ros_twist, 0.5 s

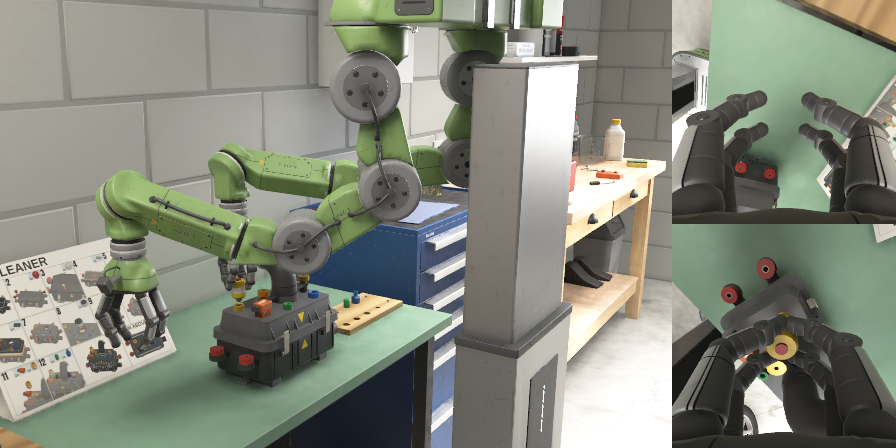R 468 86 985, -4 0 -100, 87 -50 -3, 0, tips 21 -3 143, 18 7 145, -18 9 145, -18 -12 146. L 422 411 977, 0 -1 -100, 95 31 0, 32, tips 18 24 146, 18 -24 147, -18 -24 147, -18 24 147. Base. Camera -584 1255 1480, 55 -80 -23, -82 -57 1

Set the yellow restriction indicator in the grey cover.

right_twist: {linear: {x: 0.000, y: -0.001, z: -0.025}, angular: {x: 0.00, y: 0.01, z: 0.00}}
right_gripper: {position: 0.000}
right_thumb: {thumb_x: 0.000, thumb_y: 0.000, thumb_z: 0.000}
right_index: {index_x: 0.000, index_y: 0.000, index_z: 0.000}
right_middle: {middle_x: 0.000, middle_y: 0.000, middle_z: 0.000}
right_ring: {ring_x: 0.000, ring_y: 0.000, ring_z: 0.000}
left_twist: {linear: {x: 0.000, y: 0.000, z: 0.000}, angular: {x: 0.00, y: 0.00, z: 0.00}}
left_gripper: {position: 0.032}
left_thumb: {thumb_x: 0.000, thumb_y: 0.000, thumb_z: 0.000}
left_index: {index_x: 0.000, index_y: 0.000, index_z: 0.000}
left_middle: {middle_x: 0.000, middle_y: 0.000, middle_z: 0.000}
left_ring: {ring_x: 0.000, ring_y: 0.000, ring_z: 0.000}
cmd_vel: {linear: {x: 0.000, y: 0.000}, angular: {z: 0.000}}
